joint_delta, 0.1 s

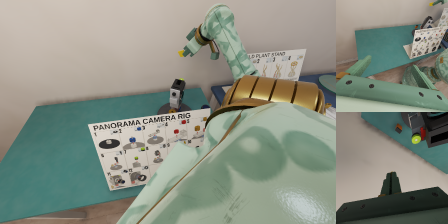R joints -9 52 51 118 92 -115 27, 371 -592 329, 61 -24 -75, 4 96 -27, 3. L joints 69 67 -41 93 -91 98 -79, 490 311 410, 23 -72 -65, -96 -29 -2, 110. Torso joints 388. Base. Head -54 50. Camera 94 -62 620, 37 -52 -77, -81 -58 0

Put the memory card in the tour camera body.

R494516485515520482290498 B500500500
